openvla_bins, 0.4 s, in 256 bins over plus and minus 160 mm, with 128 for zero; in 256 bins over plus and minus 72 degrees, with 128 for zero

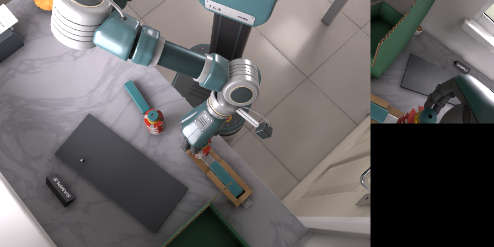R 41 43 857, 4 26 96, -80 59 -13, 20, tips 15 29 124, 24 64 126, 6 64 125, -10 43 56, -22 42 51. Camera 981, -1 -25 -97

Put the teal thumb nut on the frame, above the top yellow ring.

129 129 132 128 128 128 12 128 128 128 128 128 128 128 128 128 128 128 128 128 128 128
